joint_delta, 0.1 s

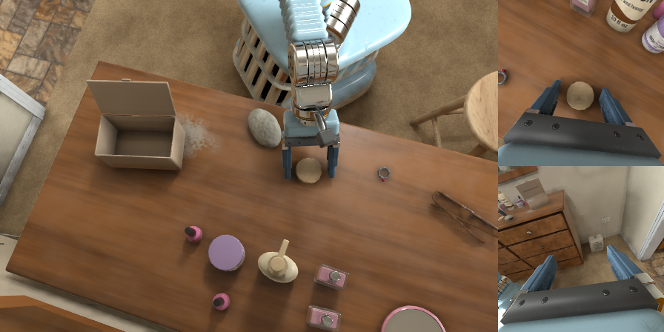R joints 8 -33 -11 113 38 67 107, 343 -279 939, 67 63 -40, 66 -75 -6, 94. L joints 126 -36 50 89 28 58 172, 369 586 882, 27 53 -81, 89 -45 1, 74. Torso joints 249. Camera 525 754 1679, -7 -28 -96, -88 46 -7

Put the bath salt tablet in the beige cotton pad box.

L502501502499500500500460
